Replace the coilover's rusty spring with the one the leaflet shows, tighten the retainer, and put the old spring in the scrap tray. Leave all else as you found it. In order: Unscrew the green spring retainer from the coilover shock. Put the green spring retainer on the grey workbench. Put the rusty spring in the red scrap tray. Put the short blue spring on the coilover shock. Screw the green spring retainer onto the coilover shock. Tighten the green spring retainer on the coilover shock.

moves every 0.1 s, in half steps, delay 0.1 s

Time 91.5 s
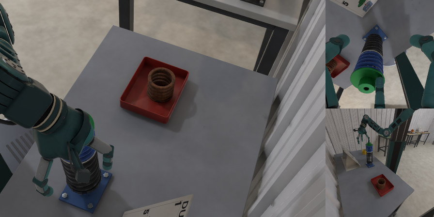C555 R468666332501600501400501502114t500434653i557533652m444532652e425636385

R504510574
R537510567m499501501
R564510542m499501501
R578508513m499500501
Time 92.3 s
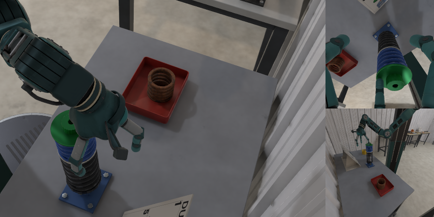C555 R483666339499600502400499502118t500434653i557533652m439535652e431637390

R453504441
R430506464m507496501
R423506500m507496501
R430506533
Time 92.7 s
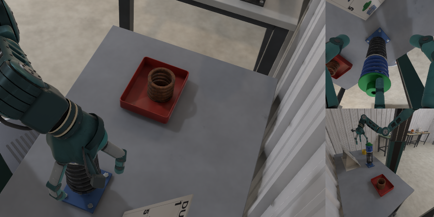C555 R473666329500600501400500502116t500434653i557533652m442533652e428633383

R455508561
R485508574m499501500
R521508574m494504500
R552506560m491505500
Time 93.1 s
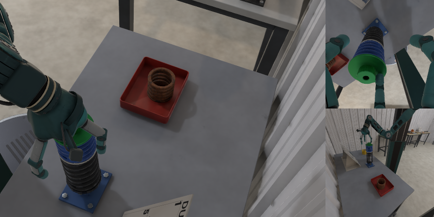C555 R466666341501600500400501502108t500434653i557533652m453527653e422641391

R572506528m491505500
R570502503m493504500
R510494511m496502500
R448484528
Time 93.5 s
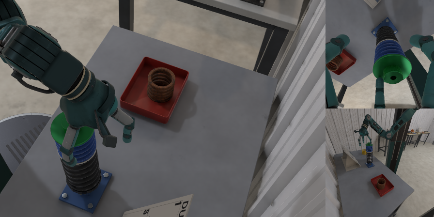C555 R477665347500600500400500502117t500434653i557533652m441534652e428641394

R444486528m501499500
Rm502499500
R495500504
hold
